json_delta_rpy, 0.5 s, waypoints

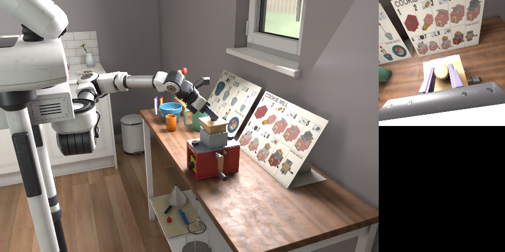R 766 109 250, 72 -3 -70, -2 -100 1, 31. Base. Camera 222 -987 716, 34 86 -39, 93 -38 -1

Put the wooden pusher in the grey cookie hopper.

{"arm": {"position": {"x": 6.3, "y": -4.1, "z": 1.4}, "rotation": {"roll": 0.7, "pitch": -0.3, "yaw": -0.1}, "grip": 0.00}, "base": {"forward": 0.1, "left": 0.1, "turn_left": 0.0}}
